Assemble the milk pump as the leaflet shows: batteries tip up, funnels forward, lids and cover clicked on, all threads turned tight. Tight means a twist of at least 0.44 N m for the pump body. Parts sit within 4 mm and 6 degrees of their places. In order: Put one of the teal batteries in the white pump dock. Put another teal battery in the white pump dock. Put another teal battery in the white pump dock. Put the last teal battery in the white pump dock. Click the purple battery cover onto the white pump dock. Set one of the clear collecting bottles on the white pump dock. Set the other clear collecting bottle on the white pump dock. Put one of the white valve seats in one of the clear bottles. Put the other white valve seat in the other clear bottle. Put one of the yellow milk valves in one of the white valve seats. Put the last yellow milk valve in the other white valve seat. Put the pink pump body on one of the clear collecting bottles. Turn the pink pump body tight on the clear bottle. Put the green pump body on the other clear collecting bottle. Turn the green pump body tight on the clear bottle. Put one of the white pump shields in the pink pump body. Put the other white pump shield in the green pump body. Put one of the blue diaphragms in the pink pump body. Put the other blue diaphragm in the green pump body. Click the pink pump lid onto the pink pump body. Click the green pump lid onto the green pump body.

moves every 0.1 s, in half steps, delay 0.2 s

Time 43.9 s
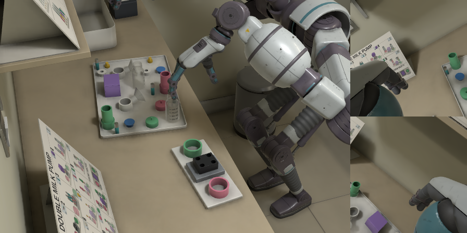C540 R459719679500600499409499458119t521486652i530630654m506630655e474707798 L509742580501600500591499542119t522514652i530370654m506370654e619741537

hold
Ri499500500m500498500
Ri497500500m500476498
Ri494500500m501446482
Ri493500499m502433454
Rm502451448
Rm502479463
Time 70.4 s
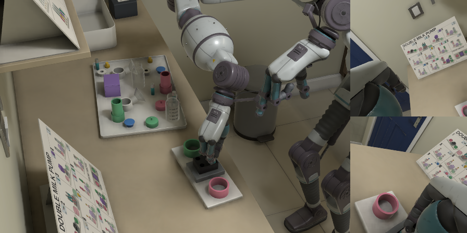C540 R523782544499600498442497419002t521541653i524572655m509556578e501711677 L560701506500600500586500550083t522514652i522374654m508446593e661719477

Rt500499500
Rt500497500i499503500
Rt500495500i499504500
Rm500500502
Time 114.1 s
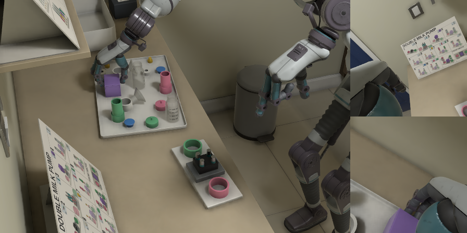C540 R434788655497600500401497487057t521519653i534596655m509596655e521704754 L561701506500600500586500550083t522514652i522374654m508446593e661719477

R500488500
R500464500t503534492i499481497m499482496
R506438492500496500500i499481497
R518420476500488500500
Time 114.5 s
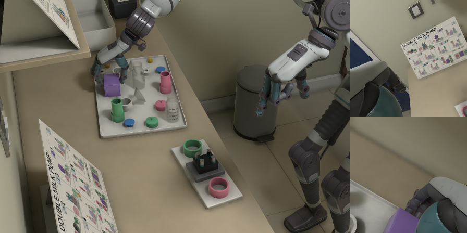C540 R434787655497600500401497487052t522523653i533595654m509595654e522703755 L560701505501600500586499550083t522514652i522374654m508446593e661719477

R534426456500478500500m500483495e502478502
R546446440500470500500e498480496
R554466428500466498500e494482490
R556480426500464498500
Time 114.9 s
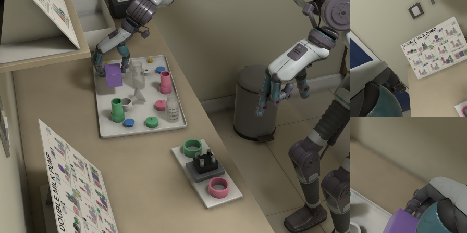C540 R439772648497600500403497476052t521522653i534594654m509594654e522699756 L561701506500600500586499550083t522514652i522374654m508446593e661719477

R556488426500464498500
R556496426500464498500
R554494426498464498500e484494474
R558496426498464498500e484488472
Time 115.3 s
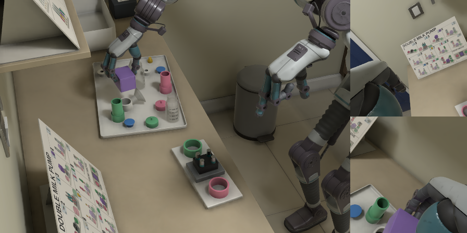C540 R452768632497600500413498451052t521522653i534594654m509594654e520697752 L561701506501600500586499550083t522514652i522374654m508446593e661719477

R558494426500464498500
R556492424500464498500
R556498428498464498500
R556496426498464498500e480492460
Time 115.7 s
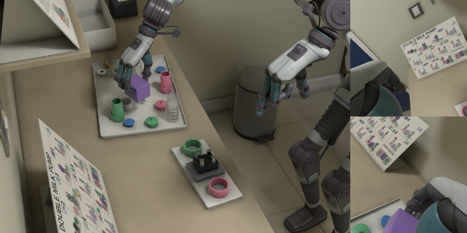C540 R464766616498600499429498429052t521522653i534594654m509594654e515696744 L561701506500600500586500550083t522514652i522374654m508446593e661719477

R556496428498464498500e480488456
R556494426498464500500e480492454
R556494426498464500500e478498446
R558496426500464498500e478496444
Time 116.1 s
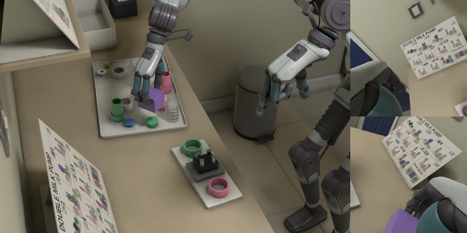C540 R476765600499600498451498413052t521522653i534594654m509594654e511694735 L560701506500600500586500550083t522514652i522374654m508446593e662718477

R556494426500464498500e478500438
R554490426498464500500e480500436
R556498430500464498500e482502438
R556494428498464498500e482504430
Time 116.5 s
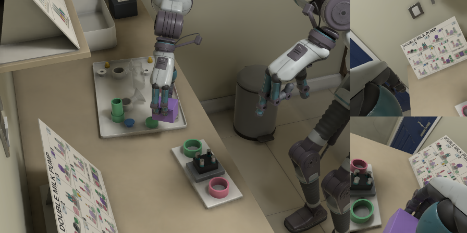C540 R489764584499600498477498403052t521522653i534594654m509594654e506694721 L560701505501600500586499550083t522514652i522374654m508446593e661719477

R556496426498464498500e484506430
R556498426500464500500
R554488424498464500500
R560506428500464498500e490520422
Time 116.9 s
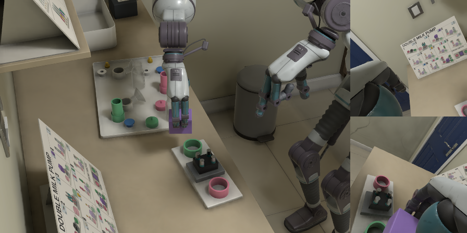C540 R501763568500600498504498400052t521522653i534594654m509594654e503694706 L560701506501600500586500550083t522514652i522374654m508446593e661718477

R554500430498466500500e492518422
R548504436498468500500e496520426
R538514452498476498500t504535491
R522518470498486500500
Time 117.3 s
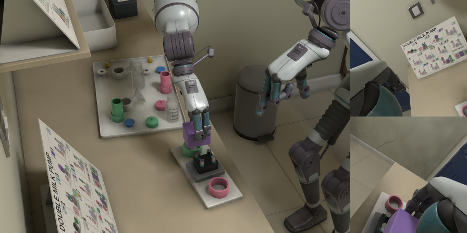C540 R514763552501600498530498405052t521522653i534594654m509594654e501699688 L561702506501600500586499550083t522514652i522374654m508446593e661719477

R512528490500494500500
R502510496
R500502500
R500500500
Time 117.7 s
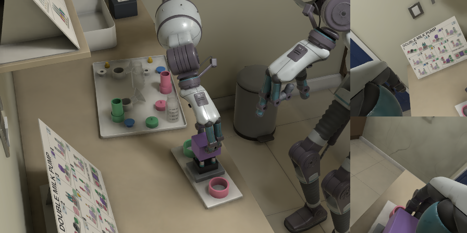C540 R518767546501600497539497408052t522522653i534594654m509594654e501702683 L560701505501600500586499550083t522514652i522374654m508446593e661719477

hold
R500500500
R500504500498500500500
R500508500498500502500
R500510502
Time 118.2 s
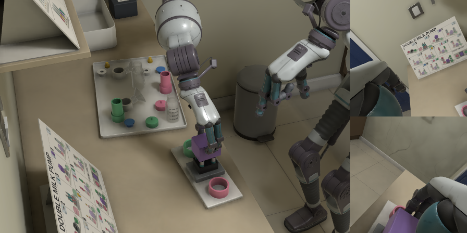C540 R518767546501600497539497408052t522522653i534594654m509594654e501703684 L561701505500600500586500550083t522514652i522374654m508446593e661719477

R500510500
R500510500
R500510500
R500510500
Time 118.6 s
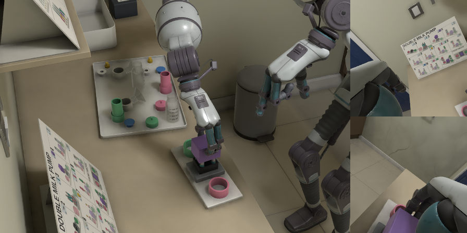C540 R518770546500600496539497408052t522522653i534594654m509594654e501704684 L561701506500600500586500550083t522514652i522374654m508446593e661719477

R500512500
R500512500e500498500
R500512500
R500510500
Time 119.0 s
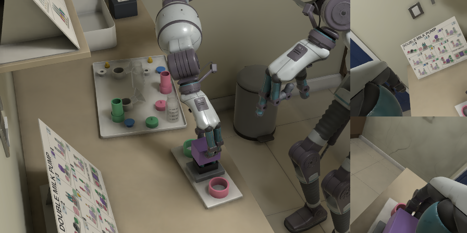C540 R518772546500600496539497408052t522522653i534594654m509594654e501705684 L560701506500600500586500550083t522514652i522374654m508446593e661719477

R500512500
R500510500
R500510502
R500510502
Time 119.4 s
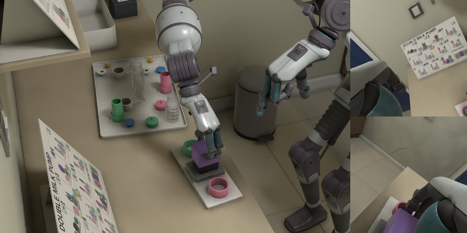C540 R518775546500600496539497408052t522522653i534594654m509594654e501706683 L561701506500600500586500550083t522514652i522374654m508446593e661719477

R500512500
R500512500
R500512500
R500510500
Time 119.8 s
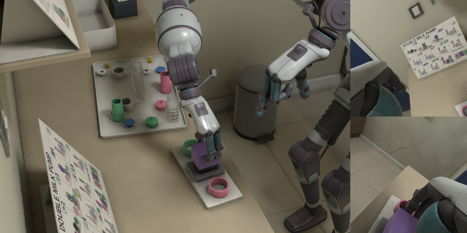C540 R518777547500600496539497408052t522522653i534594654m509594654e501707683 L561701506500600500586500550083t522514652i522374654m508446593e661719477

R500510500
R500510500
R500512500
R500512500
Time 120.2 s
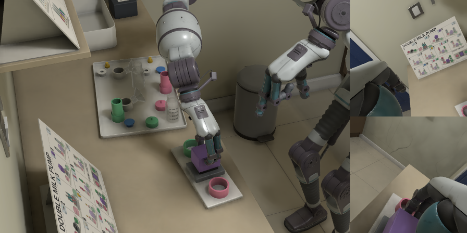C540 R518779547500600496539497408052t522522653i534594654m509594654e501709683 L560701506500600500586500550083t522514652i522374654m508446593e661719477

R500512500
R500510500
R500510500
R500514502e500500498
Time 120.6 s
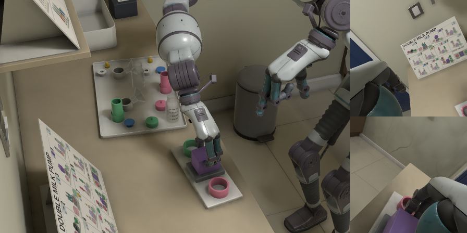C540 R518782546500600496539497408052t522522653i534594654m509594654e501710683 L560701506500600500586500550083t522514652i522374654m508446593e661719477

R500518502
R500522500
R500526500
R500530502
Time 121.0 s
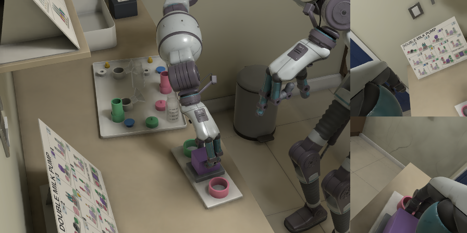C540 R518782546500600496539496408052t522522653i534594654m509594654e501709683 L561701506500600500586500550083t522514652i522374654m508446593e661719477

R500532502
R498502498
R500502500
hold
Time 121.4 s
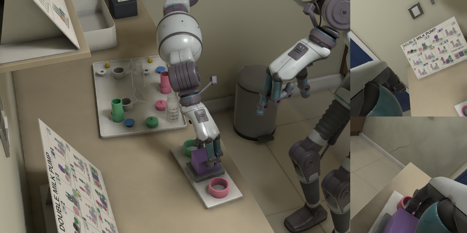C540 R518782546499600496539497408052t522522653i534594654m509594654e501710682 L561701506500600500586500550083t522514652i522374654m508446593e662719477

R500504500
hold
hold
R502502502t501528494i498486498m499487497
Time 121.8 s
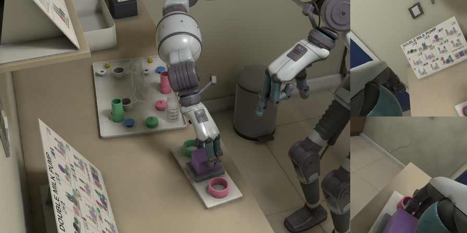C540 R518782546500600497539497408052t522522653i534594654m509594654e501710682 L561701506500600500586500550083t522514652i522374654m508446593e661719477

R502500502t500511499i499495500m500495499
Rt500499500i501500500m501500500
Ri501500500m501500500
Rt501500500i500501500m500501500
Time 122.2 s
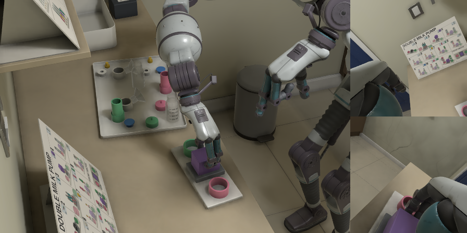C540 R518782546500600496539497408055t522520653i534595655m510595655e501710683 L560701505500600500586499550083t522514652i522374654m508446593e661719477

Rt501500500
R500500500t501498500i500502500m500502500
Rt500494500i500506500m500506500
Rt500491500i500510500m500509500
R500496500t499494500i500506500m500506500
R500476502t499498500i500502500m500502500
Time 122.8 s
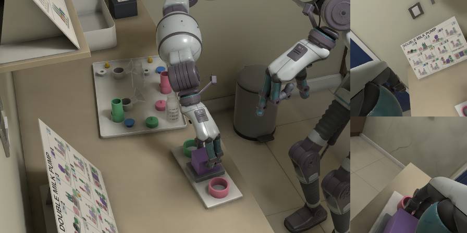C540 R518782546500600496539497408067t522514653i534602655m509601655e501710683 L560701506500600500586500550083t522514652i522374654m508446593e661719477

R496454510e498474514
R484442540500498500500t500501500e498470542
R472442572500494498500e500478568
R462448592500492498500e504488586
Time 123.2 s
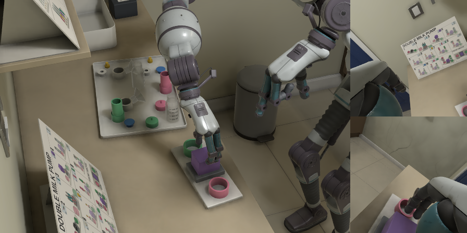C540 R517774550500600496540497408071t521512653i534604655m509604655e501706687 L561701505500600500586499550083t522514652i522374654m508446593e661719477

R460460600502490498500e508494590
R458468600502490498500e510496586
R458470600502490498500e514498586
R460472600502492498500e518498586 L500502498
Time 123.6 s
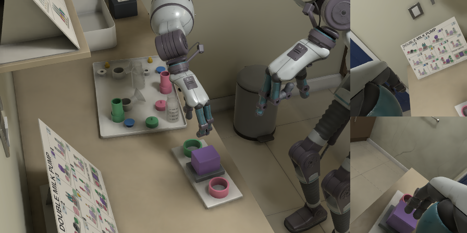C540 R508764571500600496546496411071t521513653i534604655m509604655e502703706 L560701506500600500586500550083t522514652i522374654m508446593e661719477

R458468602502492500500e520494580
R460474604502490498500e522498578
R458474602502490498500e522498570
R458476598502490498500e524496566
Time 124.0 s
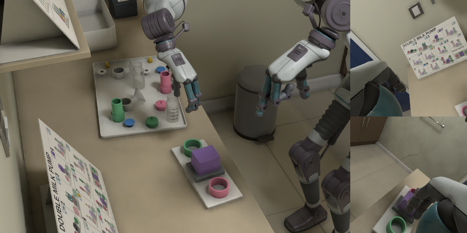C540 R500758592501600496551496414071t521513653i534604655m509604655e507703725 L561701506500600500586500550083t522514652i522374654m508446593e662719477

R462484590502492500500e524498560
R472500568502494500500
R484518544
R490516518
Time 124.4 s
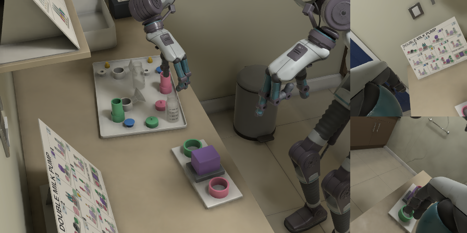C540 R492755611501600496556496417071t521513653i534604655m509604655e512703737 L561701506500600500586500550083t522514652i522374654m508446593e662719477

R496508504
hold
hold
hold
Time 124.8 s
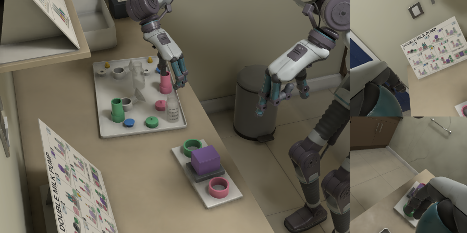C540 R491757614502600497557497418071t521513653i534604655m509604655e512704739 L560701505500600500586499550083t522514652i522374654m508446593e662719477

hold
R500500500
R500500502
hold
hold
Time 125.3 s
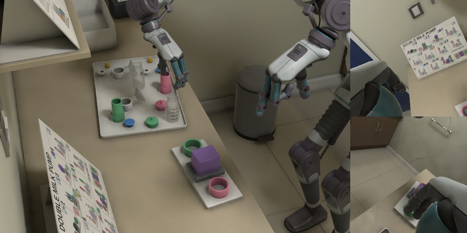C540 R491757614502600497557497418071t521513653i534604655m509604655e512704739 L560701505500600500586500550083t522514652i522374654m508446593e662719477

hold
R500522500t500503500i500497500m500497500
R500548500500498500500t500504500i500499500m500498500
R500570500t500513499i499495499m499494499e498520496
R498582500t500501500i500498500m500499500e498524494
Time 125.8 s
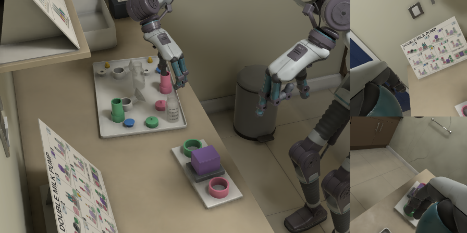C540 R491760614502600497557497418068t522514653i534602655m509602655e512706739 L561701506500600500586500550083t522514652i522374654m508446593e662719477

R500588500e500530496
R500584500e500530496
R502564502e500520498
R500538500
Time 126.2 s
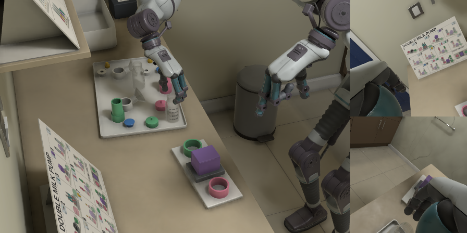C540 R491778614502600498557497418063t521517653i534600655m509600655e512712737 L560701505500600500586500550083t522514652i522374654m508446593e662719477

R500514500
hold
hold
hold
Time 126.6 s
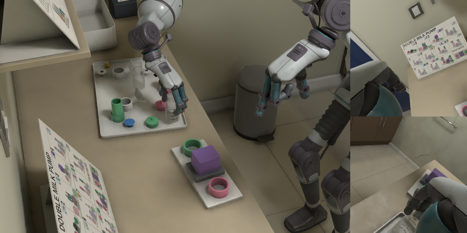C540 R491785614502600497557497418064t521516653i534600655m509601655e512714737 L560701505500600500586500550083t522514652i522374654m508446593e661719477

Rt500501500i500498500m500498500
Rt500505500i500494500m500494500
Rt500508500i500491500m500491500
Rt500511500i500490500m500490500
Rt500510500i500494500m500495500
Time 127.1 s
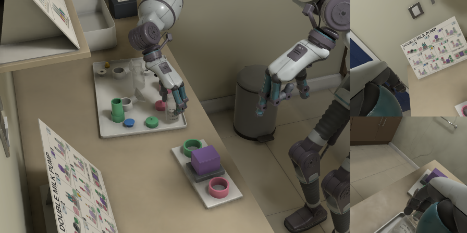C540 R491785614502600497557497418058t522518653i534597655m509597655e512714737 L560701505500600500586500550083t522514652i522374654m508446593e661719477

Rt500507500i500494500m500495500
Rt500500499i500497499m500498499
Rt501508498i499493498m499494498
Rt501517497i499491498m499491497
